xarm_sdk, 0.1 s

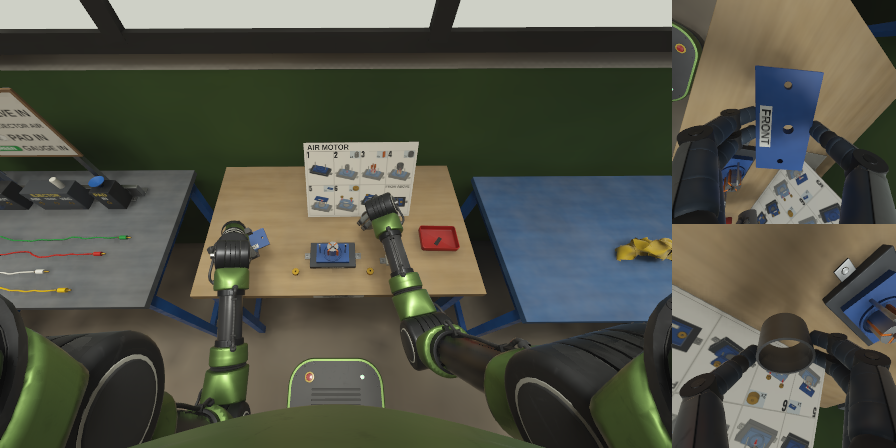R 631 -123 115, 24 24 -94, -71 70 -1, 52, tips 0 -34 145, 12 35 146, -12 35 146. L 498 282 172, 32 5 -95, 85 42 31, 53, tips 0 35 145, 12 -35 146, -12 -35 146. Base. Head 0 58. Camera 103 0 927, 53 0 -85, 0 -100 0
right.set_servo_cartesian([630.8, -123.1, 115.4, -179.7, 19.9, -134.7])
right.set_gripper_position(349)
right.move_thumb(0.0, -34.1, 144.8)
right.move_index(11.5, 35.0, 146.2)
right.move_middle(-11.5, 34.5, 146.2)
left.set_servo_cartesian([498.5, 281.5, 171.9, 161.9, 5.5, 114.6])
left.set_gripper_position(357)
left.move_thumb(0.0, 34.9, 145.1)
left.move_index(11.5, -35.2, 146.2)
left.move_middle(-11.5, -35.4, 146.4)
base.move(0.0, 0.0, 0.0)
head.move(0.0, 58.1)

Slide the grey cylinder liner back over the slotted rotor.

right.set_servo_cartesian([606.0, -89.9, 142.6, -179.8, 19.8, -134.6])
right.set_gripper_position(248)
right.move_thumb(0.0, -19.2, 141.9)
right.move_index(11.5, 22.0, 144.2)
right.move_middle(-11.5, 22.5, 144.1)
left.set_servo_cartesian([498.5, 281.7, 172.4, 161.9, 5.5, 114.6])
left.set_gripper_position(260)
left.move_thumb(0.0, 14.7, 140.1)
left.move_index(11.5, -15.4, 141.3)
left.move_middle(-11.5, -17.3, 143.0)
base.move(0.1, 0.1, 0.0)
